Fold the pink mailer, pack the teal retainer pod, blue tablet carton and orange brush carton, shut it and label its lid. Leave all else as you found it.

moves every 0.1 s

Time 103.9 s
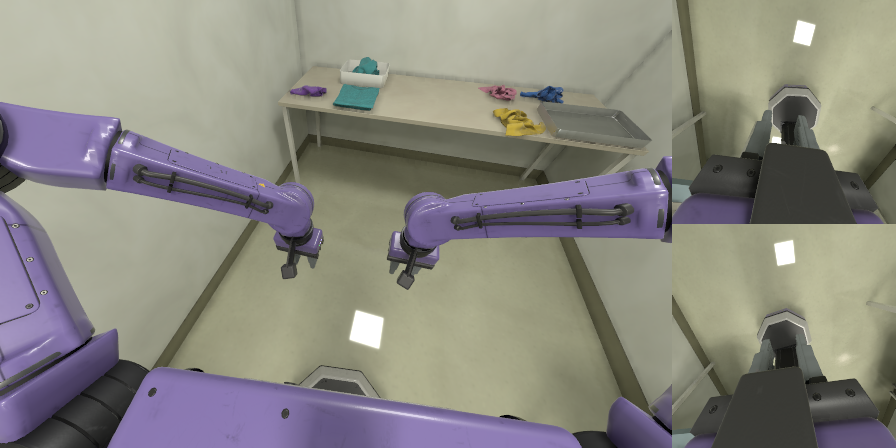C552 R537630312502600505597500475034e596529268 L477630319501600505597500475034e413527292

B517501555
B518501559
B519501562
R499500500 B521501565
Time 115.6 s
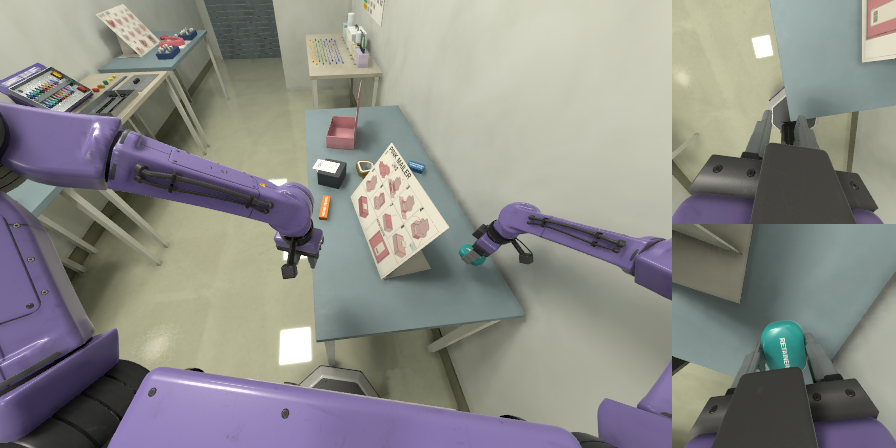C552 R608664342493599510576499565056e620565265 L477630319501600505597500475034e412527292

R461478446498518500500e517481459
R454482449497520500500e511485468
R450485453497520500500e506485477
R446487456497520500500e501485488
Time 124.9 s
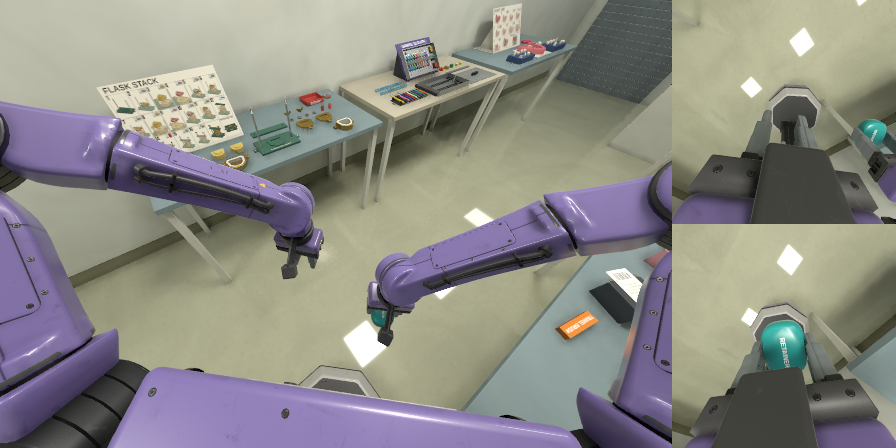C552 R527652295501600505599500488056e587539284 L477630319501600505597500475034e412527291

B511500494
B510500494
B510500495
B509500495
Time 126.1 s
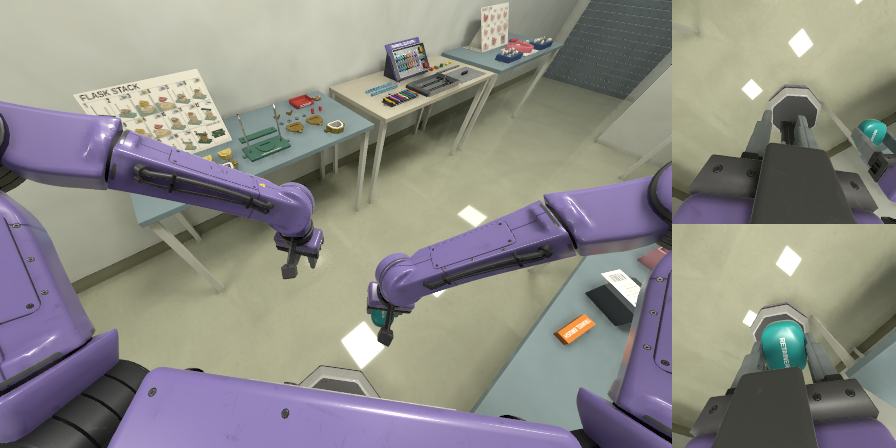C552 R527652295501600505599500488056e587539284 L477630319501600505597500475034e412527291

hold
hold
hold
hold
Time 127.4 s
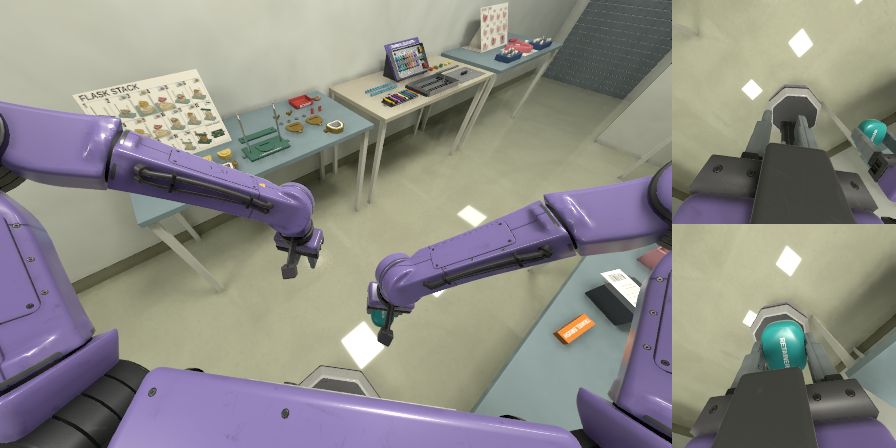C552 R527652295501600505599500488056e587539284 L477630319501600505597500475034e412527292

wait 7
B499500501
B490500506
B474500514
B458499522
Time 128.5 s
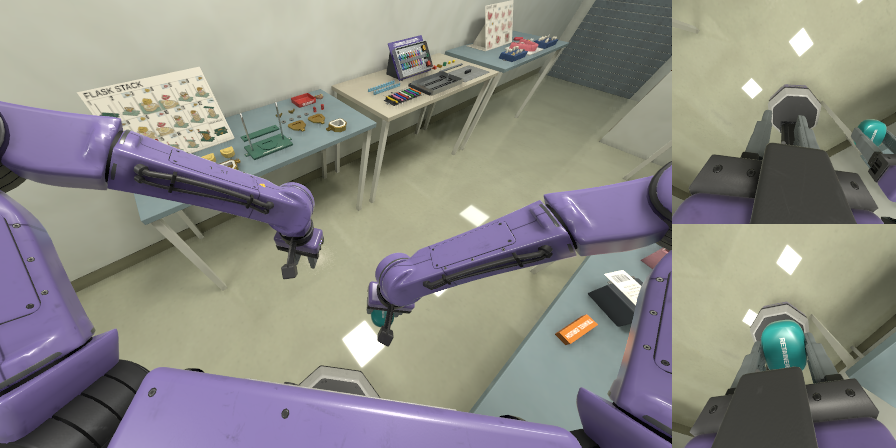C552 R526652294501600505599500488056e586539282 L477631318501600505597500475034e411527289

L498497493 B448499528
B444499530
R499499498 B447499528
B457499523
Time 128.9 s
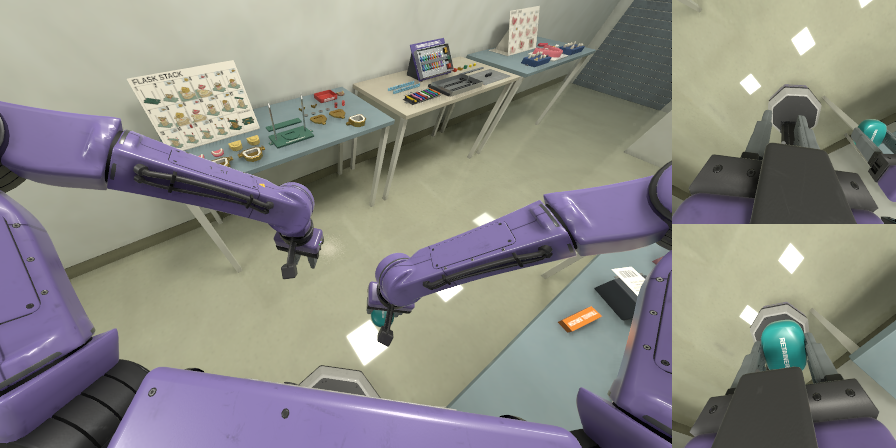C552 R527651296501600506599499488056e587539286 L477630319502600506597500475034e413527293

B473500515
B489500508
R502501504 B498500514
B501500530
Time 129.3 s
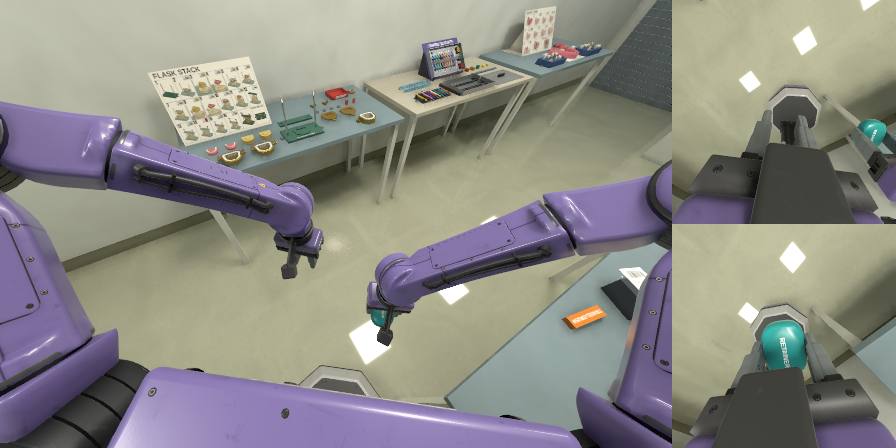C552 R526652295501600506599500488056e586539285 L477630319501600506597500475034e412527292

R500500501 B501500549
R497499498 L497499498 B501500563
B500500570
B500500569
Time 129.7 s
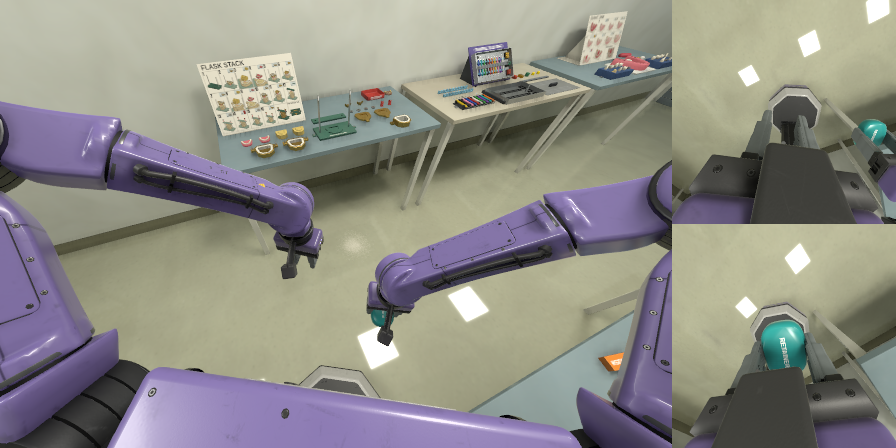C552 R527651295501600505599500488056e587539285 L477630319501600505597500475034e412527292

L500500500 B500500563
B500500551
B500500535
L501500499
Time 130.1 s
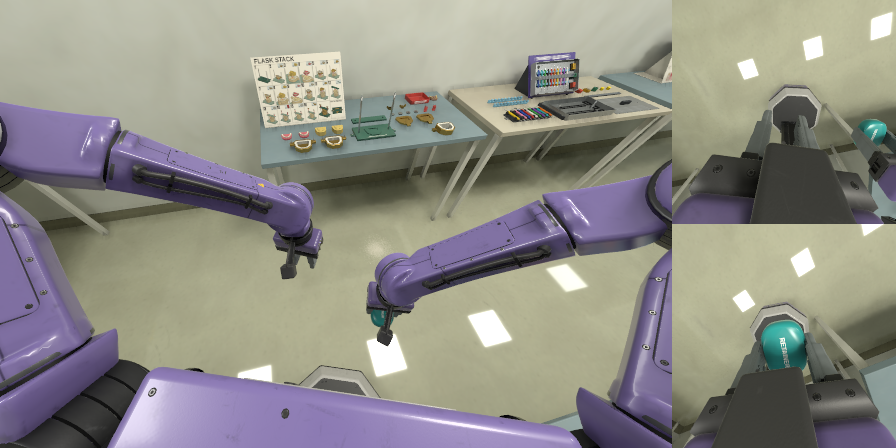C552 R526652295501600505599499488056e587539284 L477630319501600505597500475034e412527291

R501500499 L502500500 B504500499
R502500500 B511500488
B520500480
B528499473
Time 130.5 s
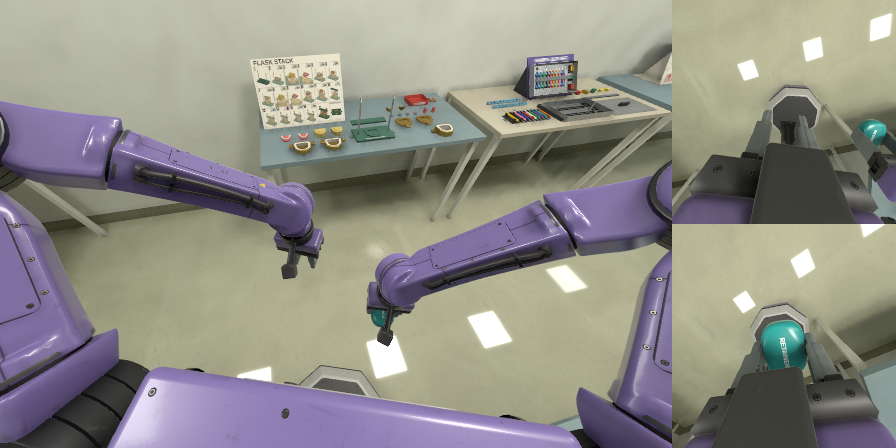C552 R527651296501600506599500488056e587539286 L477630319501600506597500475034e412527293

L501501503 B537499465
B545498459
B551498453
B557497447
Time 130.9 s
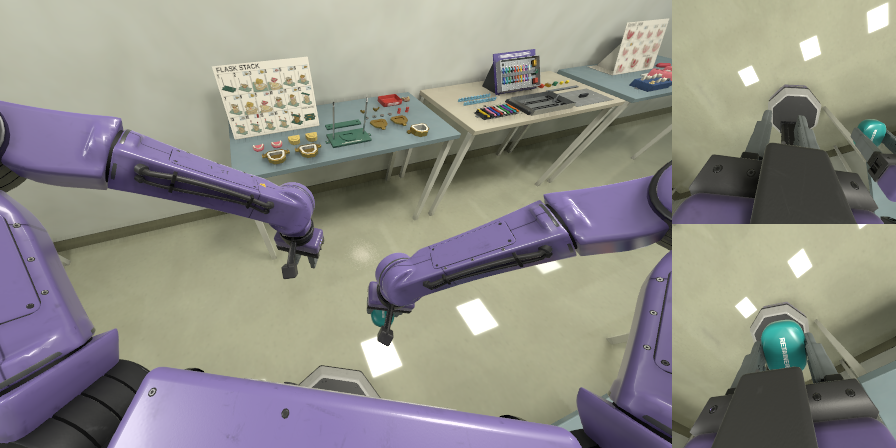C552 R527651295501600506599499488056e587539285 L477630319502600505597500475034e413527292

R502500500 B563497443
B568496438
B571496434
B574495431
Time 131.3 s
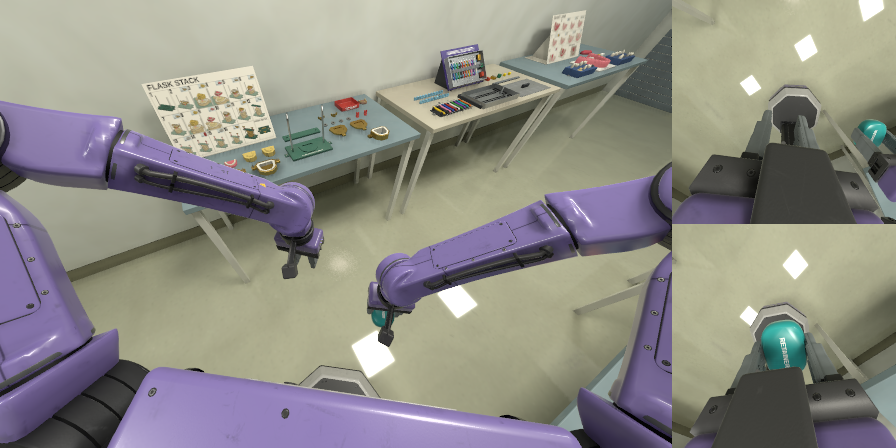C552 R527651295501600505599499488056e587539284 L478630319501600505597500475034e413527292

L502500500 B576495431
B577495430
B577495431
B576495431
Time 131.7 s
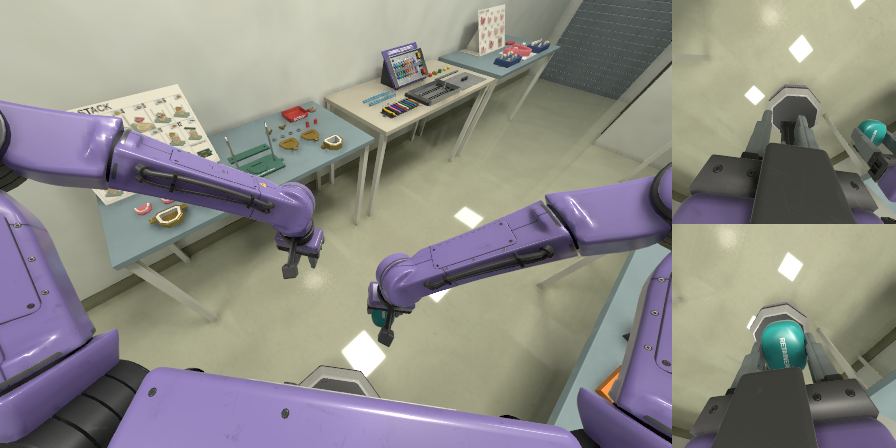C552 R527651295501600505599500488056e587539284 L478630319501600505597500475034e413527291

B573495433
B570496436
B566496440
B561496444
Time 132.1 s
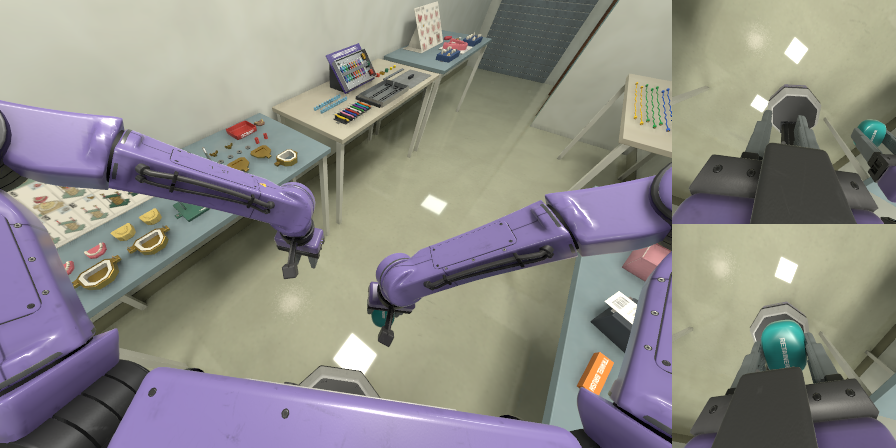C552 R527652295501600505599500488056e587539284 L477630319501600505597500475034e412527291

B555497449
B548497457
B541498464
B533498470
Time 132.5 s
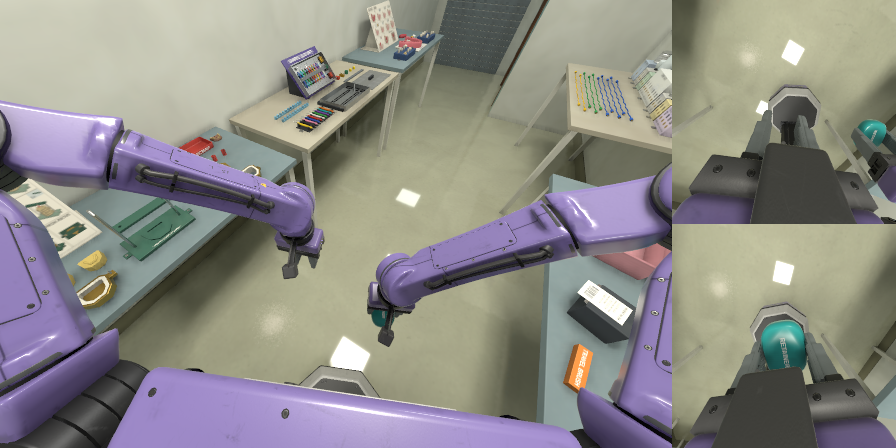C552 R527652294501600505599500488056e587539283 L477630318501600505597500475034e412527291

R499499498 B525499479
L498499498 B516499486
B508499494
B504499496
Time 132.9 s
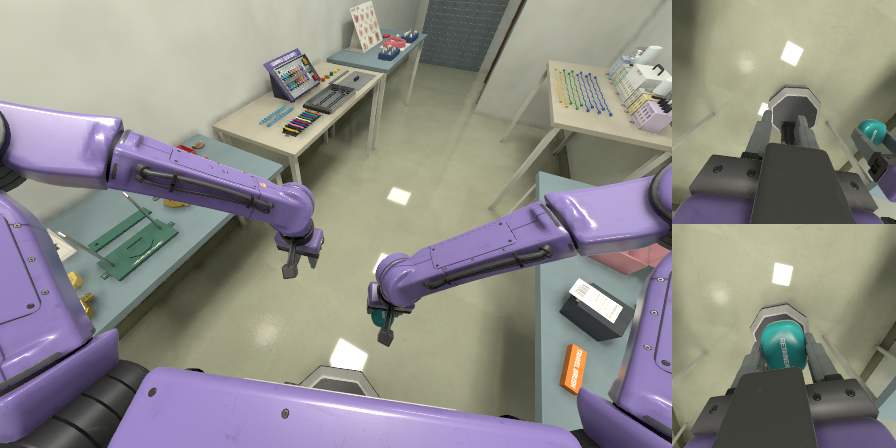C552 R527652295501600505599500488056e586539283 L477630318501600505597500475034e412527291

B506499495
B511499491
R501501502 B518499490
B523499489
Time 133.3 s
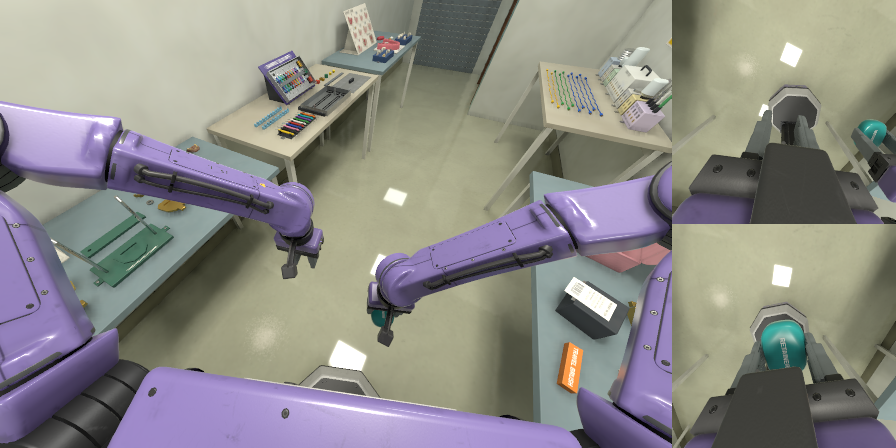C552 R527651295501600506599500488056e587539285 L477630319501600506597500475034e412527293

B529499488
B534499486
B539499484
B544499482
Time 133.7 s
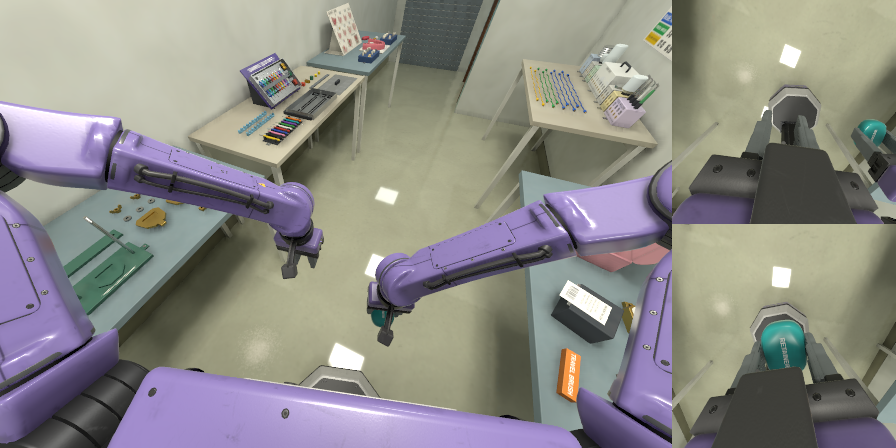C552 R527652295501600506599500488056e587539285 L477630319501600506597500475034e412527292

B549499480
B554499477
B557499474
B561499471
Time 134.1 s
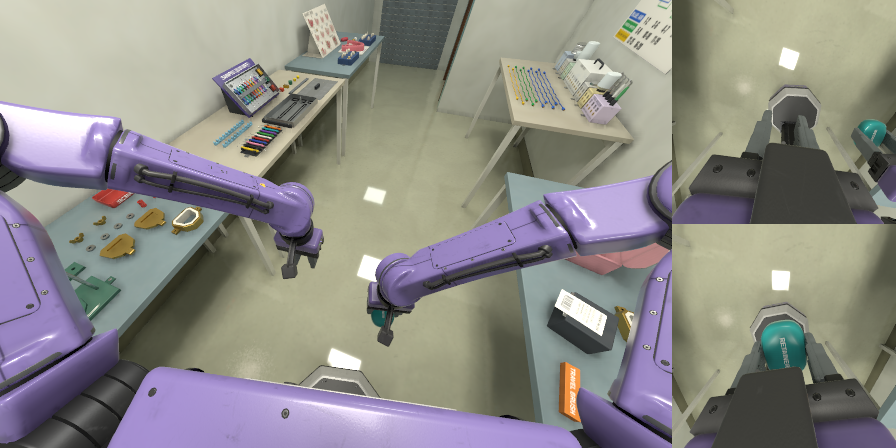C552 R527652295501600505599500488056e587539284 L477630319501600505597500475034e412527292

L501500500 B565499469
B568498466
B571498464
B574498463
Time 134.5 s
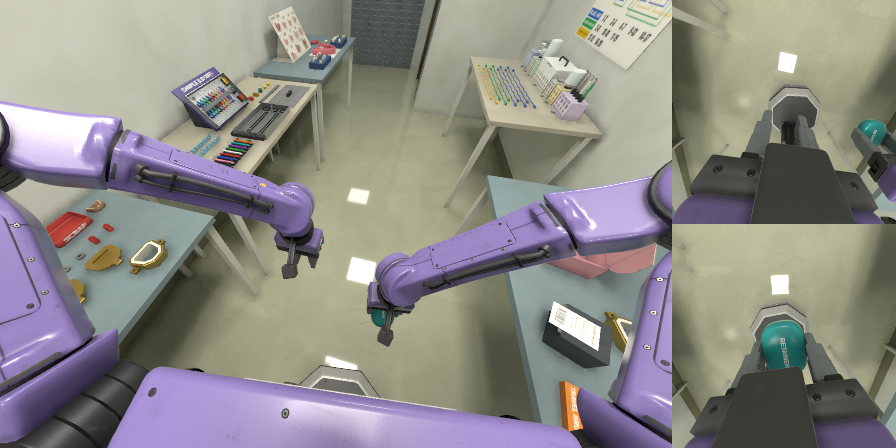C552 R527652295501600506599500488056e587539285 L477630319501600505597500475034e413527292

R501500500 B576498463
B577498459
B578497458
B580497457
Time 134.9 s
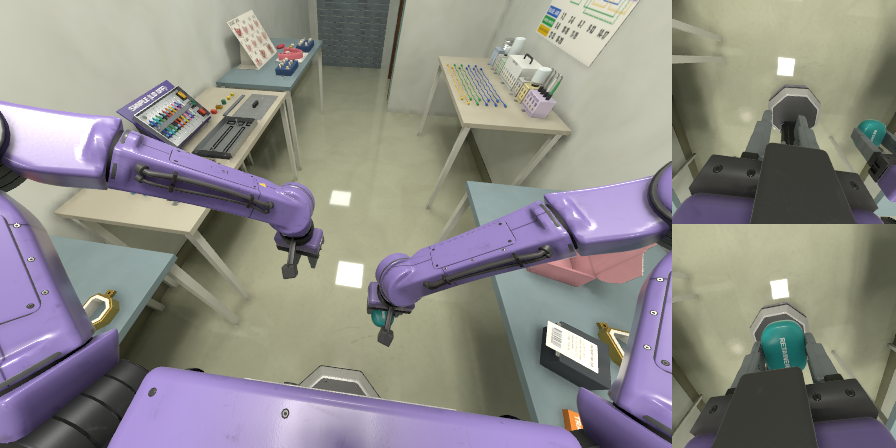C552 R527652295501600505599499488056e587539284 L477630319501600505597500475034e413527292

B581497458
B581497459
B580497458
B579497458
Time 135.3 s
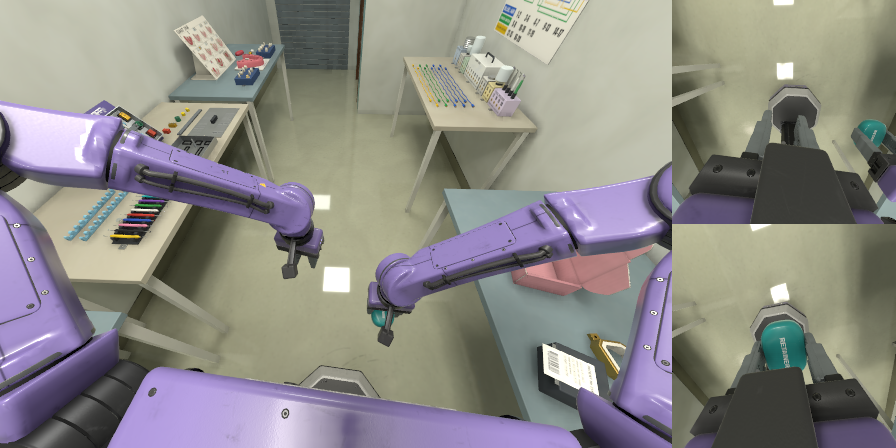C552 R527652295501600505599500488056e587539284 L477630319501600505597500475034e412527291

B578497459
B577497459
B575497461
B573497462
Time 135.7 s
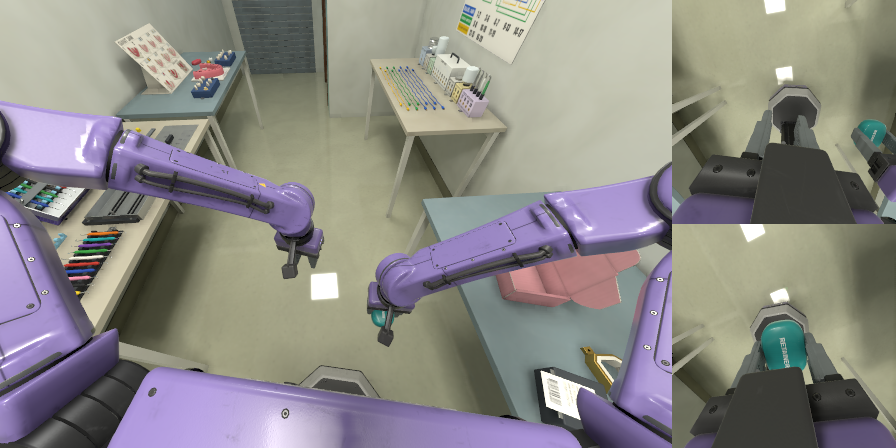C552 R527652295501600505599500488056e587539284 L477630319501600505597500475034e412527291

B570498464
B567498466
B564498467
B560498467
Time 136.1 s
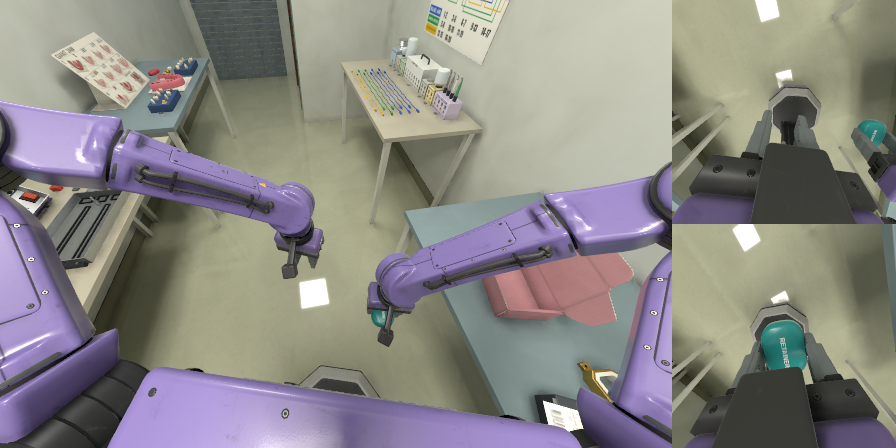C552 R527652295501600505599500488056e587539284 L477630319501600505597500475034e412527291

B556498471
B552498473
B548499476
B543499479
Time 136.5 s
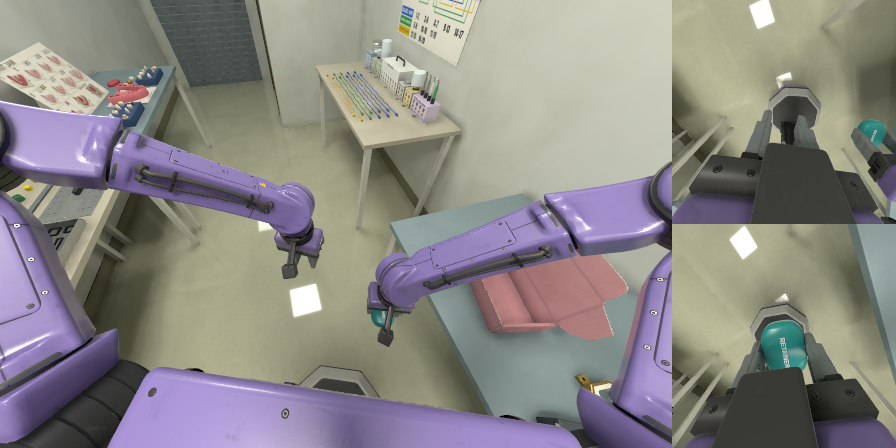C552 R527652295501600505599500488056e587539284 L477630319501600505597500475034e412527291

B537499482
B532499483
B527499487
B522500490
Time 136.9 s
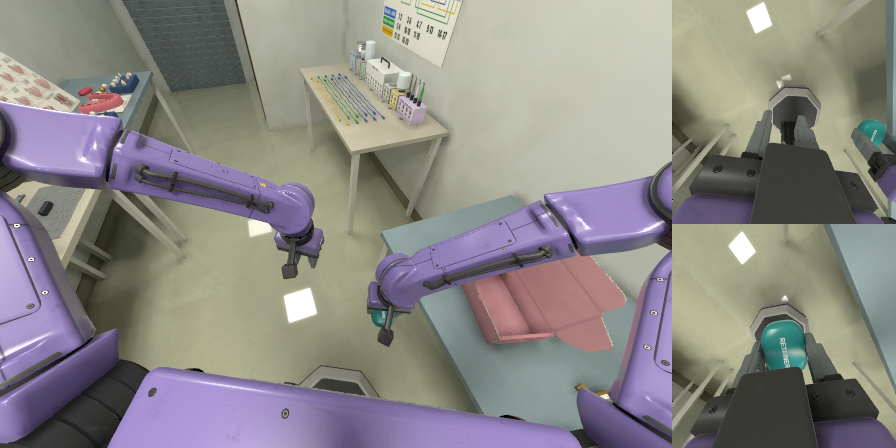C552 R527652295501600505599500488056e587539284 L477630319501600505597500475034e412527291

B516500494
B510500495
R499499499
L499499498 B504500493
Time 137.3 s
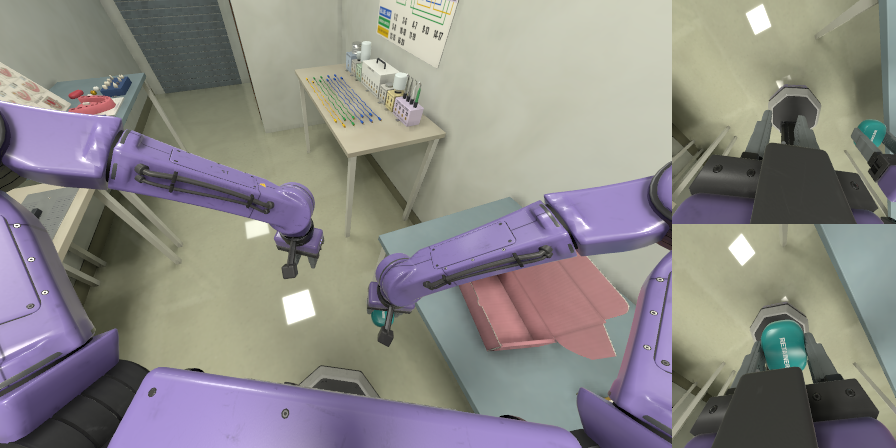C552 R527652295501600505599500488056e587539284 L477630318501600505597500475034e412527291

B508500485
B515499473
L502501503 B521499464
B527499456
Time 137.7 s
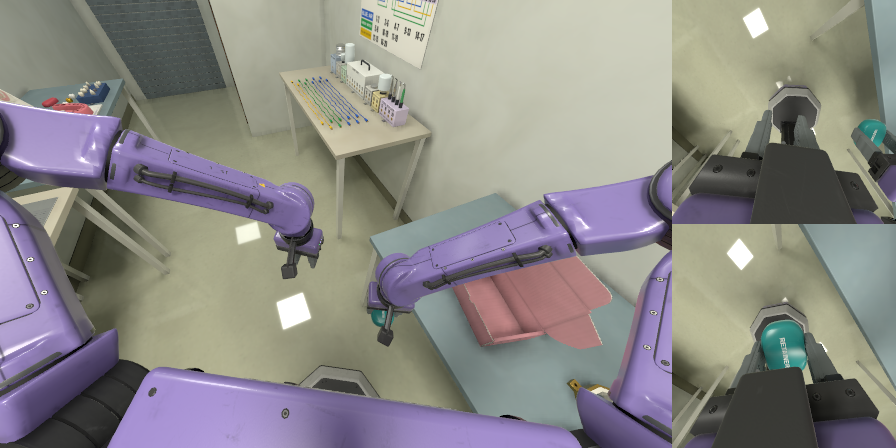C552 R527651295501600506599499488056e587539285 L477630319502600506597500475034e413527292

B533498449
R501500500 L501500500 B538498439
B543497432
B546497426
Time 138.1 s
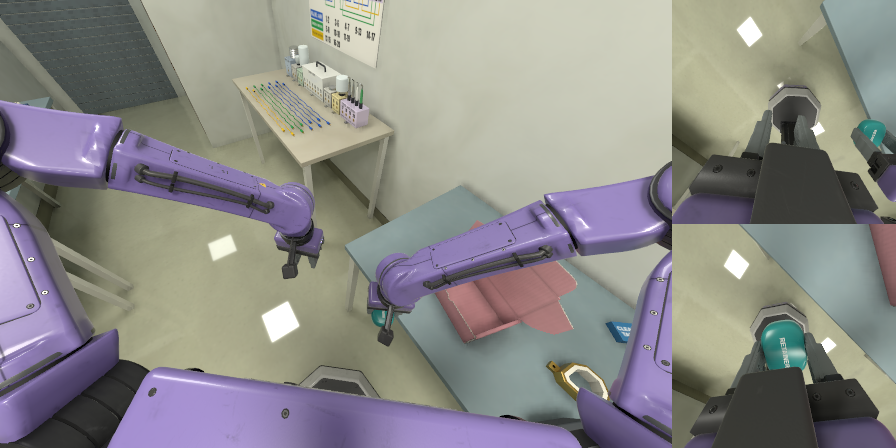C552 R527651295501600506599499488056e587539285 L478630319501600506597500475034e413527292

B549496420
B551496417
R501500499 L502500500 B552496414
B552496415
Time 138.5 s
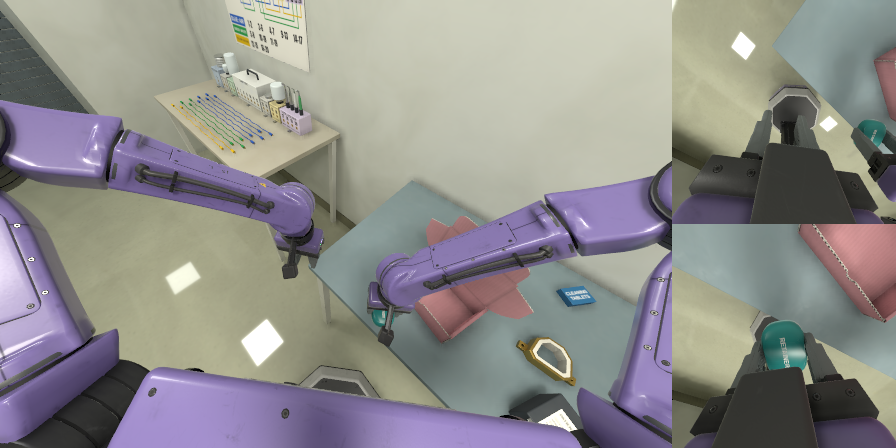C552 R527652295501600505599500488056e587539284 L478630319501600505597500475034e413527291

B551496415
B550496417
B547496421
B544496427
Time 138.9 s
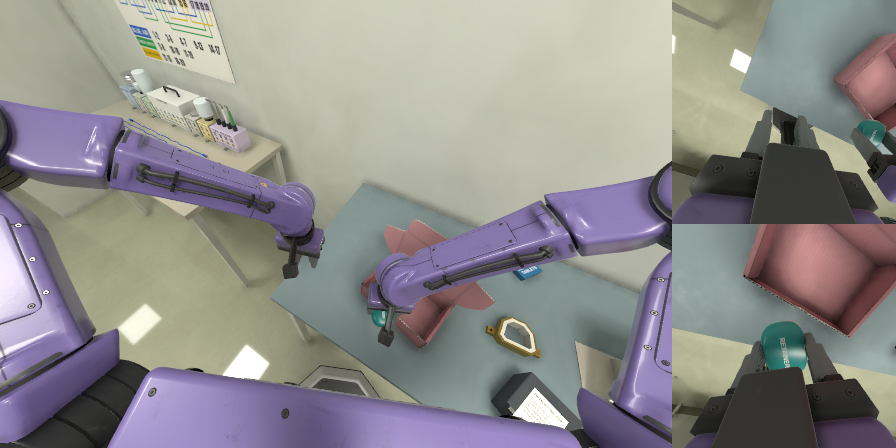C552 R527652295501600505599500488056e587539284 L478630319501600505597500475034e413527291

B540497435
B536497443
L499499498 B530498452
B524498462
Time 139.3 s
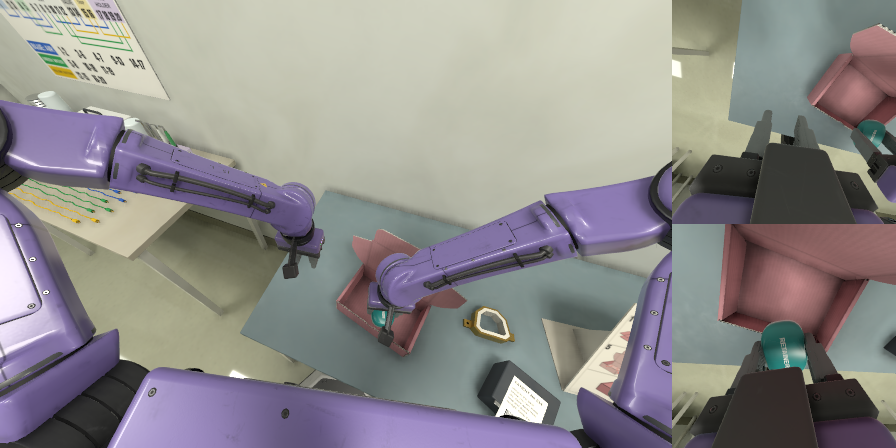C552 R527652295501600505599500488056e587539284 L478630319501600505597500475034e412527291

B518499473
L498499498 B512499482
R498499499
hold
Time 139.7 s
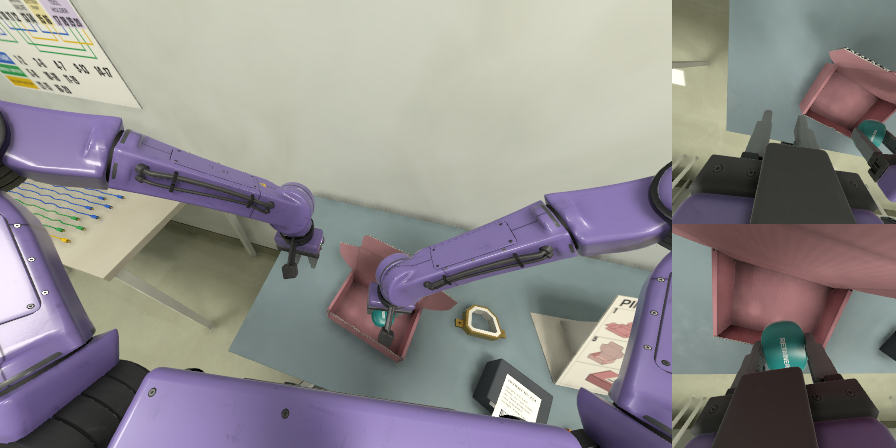C552 R527652295501600505599500488056e586539284 L477630319501600505597500475034e412527291

hold
hold
L500500500
hold
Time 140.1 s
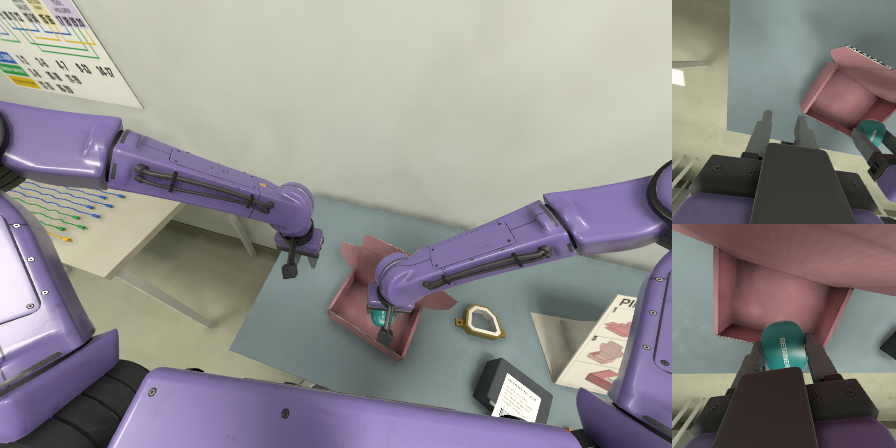C552 R527652295501600506599500488056e587539285 L477630319501600505597500475034e412527292

hold
hold
hold
R513508503502512499500 B500500500
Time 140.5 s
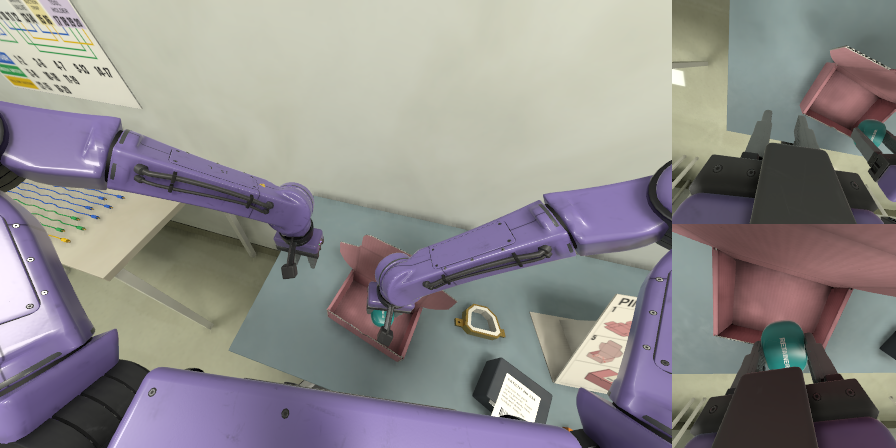C552 R527652295501600505599500488056e587539285 L477630319501600505597500475034e412527292

R526517507504525499500e504502499
R537528511505534499500e505506501
R538535512505535499500e505514506
R530546511504525499500e499526515
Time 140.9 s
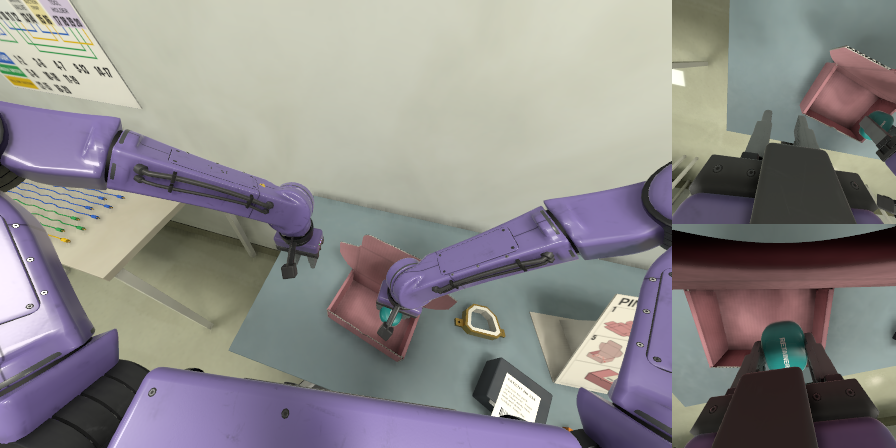C552 R536659298504600509591500458056e588541285 L477630319501600505597500475034e412527291

R518556508503514499500e494540522
R508564505e490551526
R503565503e488554524
R500550501e493545516
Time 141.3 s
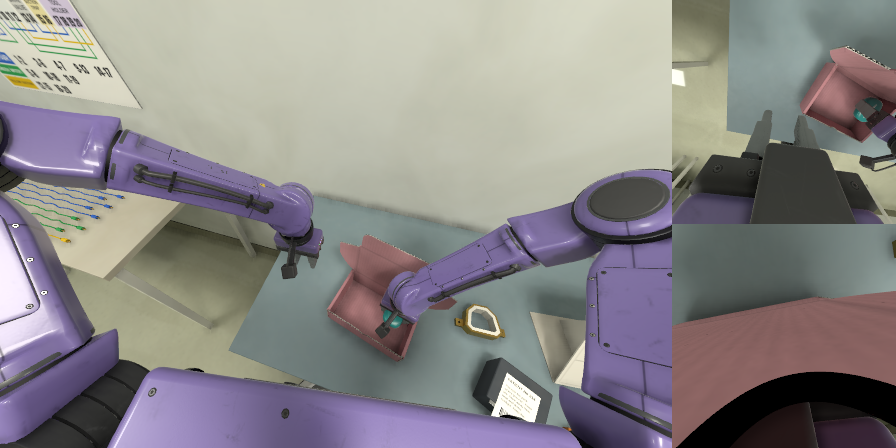C552 R541678300507599510585500447056e585555292 L477630319501600505597500475034e412527291

R500532499e495528509
R499514499e499514503
R500505499500500500510
R499501500500500500509
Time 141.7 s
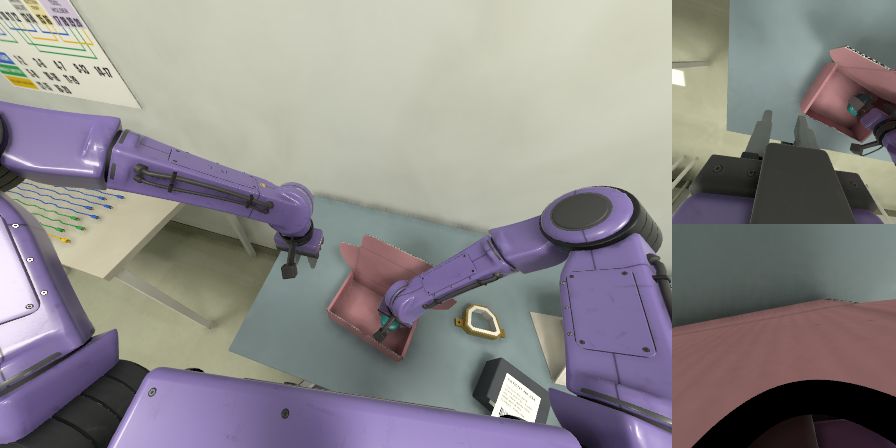C552 R541686300506599511585500447062e584562295 L477630319501600505597500475034e412527291

hold
hold
hold
hold
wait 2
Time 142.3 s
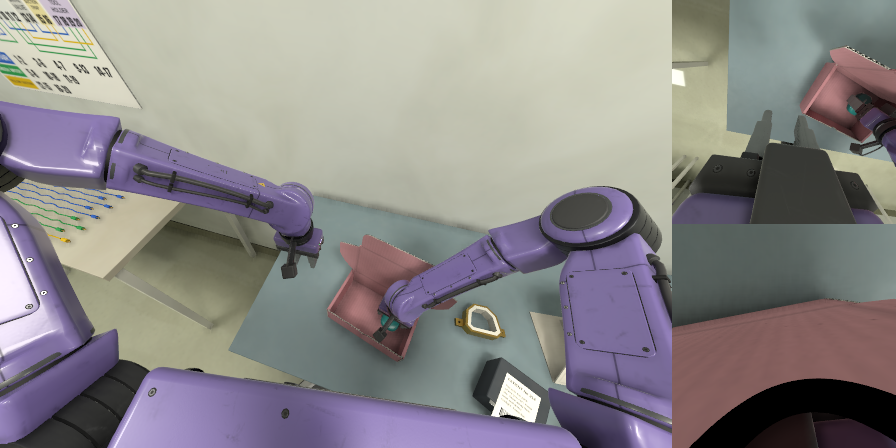C552 R541686300506599511585500447065e584562295 L477630319501600505597500475034e412527291

R501500499
hold
hold
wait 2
R499478499
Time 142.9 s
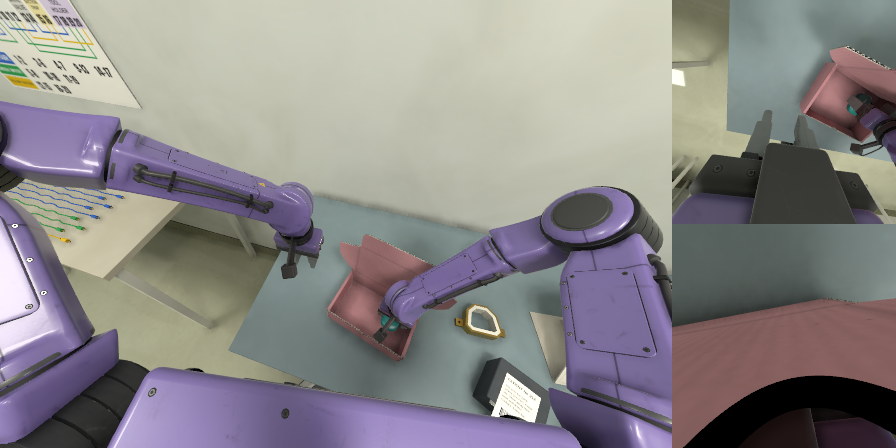C552 R541686300506599511585500447065e584562295 L477630319501600505597500475034e412527291

R498457498499500500500
R498438496497499501500e513447478
R503436491495500503500
R519451480493500504500
